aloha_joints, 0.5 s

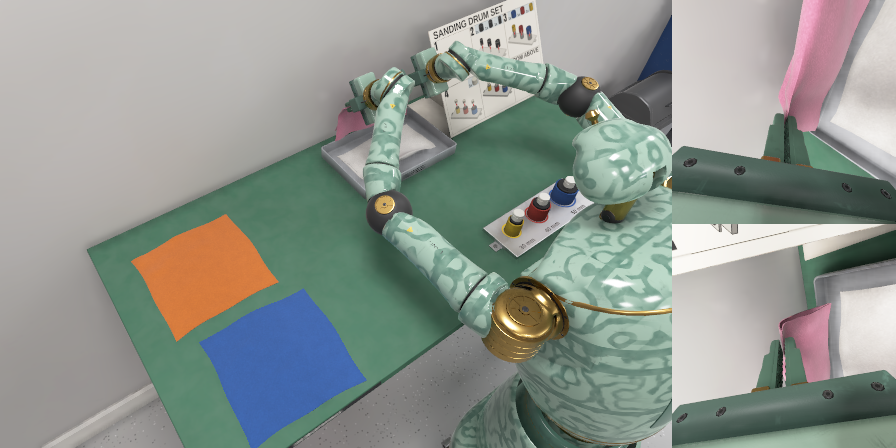R joints 124 13 -90 59 -138 78 -60, 815 -96 168, 74 1 -67, -67 1 -74, 6. L joints 112 10 -65 58 71 -91 -20, 817 92 169, 74 -1 -67, -67 0 -74, 3. Torso joints 131. Base. Camera -29 744 958, 53 -38 -76, -58 -81 0
[1.947, 0.171, -1.133, 1.012, 1.245, -1.590, -0.352, 0.03, 2.158, 0.231, -1.575, 1.033, -2.406, 1.367, -1.056, 0.05, 0.131, 0.000, 0.000, 0.000]

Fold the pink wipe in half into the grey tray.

[1.898, 0.192, -1.143, 1.043, 1.222, -1.565, -0.343, 0.05, 2.116, 0.235, -1.590, 1.057, -2.428, 1.344, -1.013, 0.07, 0.131, 0.000, 0.000, 0.000]
